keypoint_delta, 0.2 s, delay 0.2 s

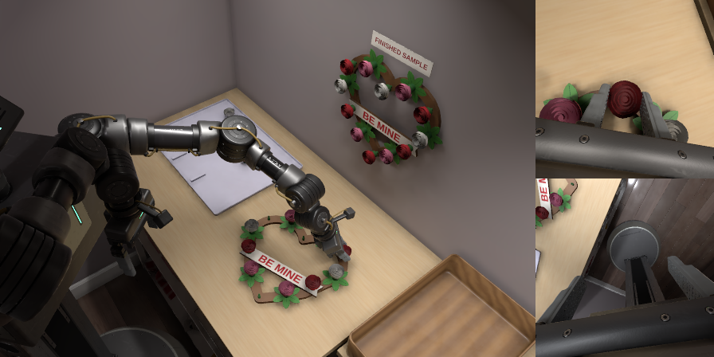R -274 771 547, 0 100 0, -22 0 -98, 110. L 206 1141 783, 51 86 5, 10 1 -100, 40. Base. Camera 1190, -1 72 69, 100 2 0

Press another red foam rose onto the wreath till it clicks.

R503501501499500499499499499 L500508501499501504499501495 B500500500
